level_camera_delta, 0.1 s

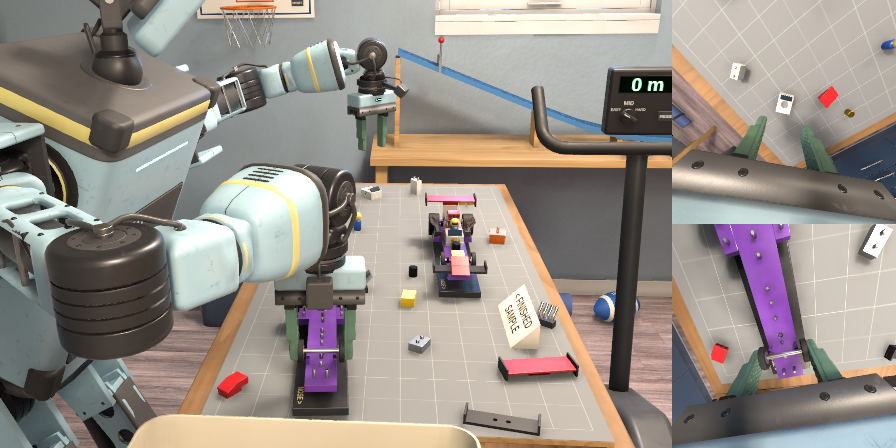R -26 458 799, -1 100 0, 100 1 0, 59. L 80 384 1631, 0 100 0, -80 0 -60, 48. Base. Camera 528, 0 34 94, 100 1 0

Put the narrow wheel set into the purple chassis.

R499505501500500500490 L500500500 B500500500
